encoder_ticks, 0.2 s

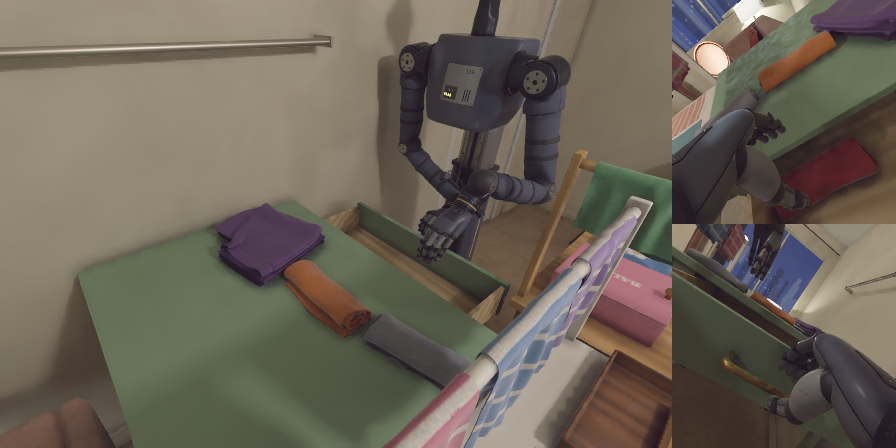R joints -6 3 -89 68 -87 -83 118, 234 77 735, 66 8 -75, 75 0 66, 36, tips 15 22 124, 21 72 125, 4 72 125, -13 73 121, -28 75 109. L joints -7 15 -3 119 13 -69 12, 462 223 874, 7 -10 -99, -100 0 -7, 86, tips 14 4 124, 21 -97 125, 4 -97 125, -13 -98 122, -27 -96 107. Torso joints 789. Base. Camera 1198 646 1441, -56 -64 -53, -76 65 3
1981,2088,1041,2826,1059,1104,3391,36,15,22,124,21,72,125,4,72,125,-13,73,121,-28,75,109,1968,2214,2012,3400,2194,1267,2183,86,14,4,124,21,-97,125,4,-97,125,-13,-98,122,-27,-96,107,789,0,0,2048

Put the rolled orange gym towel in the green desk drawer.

1971,2126,1064,2957,1110,1133,3288,36,15,22,124,21,72,125,3,72,125,-13,72,122,-28,75,109,1974,2215,2017,3395,2196,1265,2185,86,15,4,125,21,-97,125,4,-98,125,-13,-97,122,-27,-98,106,789,0,0,2048
